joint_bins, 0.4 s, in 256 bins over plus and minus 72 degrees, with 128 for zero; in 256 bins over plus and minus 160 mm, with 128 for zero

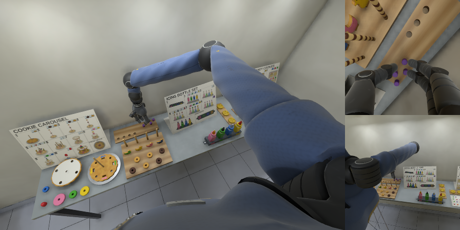R joints 84 13 -110 84 -69 -4 122, 775 39 81, -1 -1 -100, 78 63 -2, 24, tips 0 -24 177, 15 23 178, -15 23 178. Torso joints 875. Base. Head -15 50. Camera 141 -15 885, 61 -17 -77, -26 -97 1

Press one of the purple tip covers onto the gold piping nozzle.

128 127 127 126 129 129 127 39 128 128 128 128 128 128 128 128 128 125 128 128 128 128 128
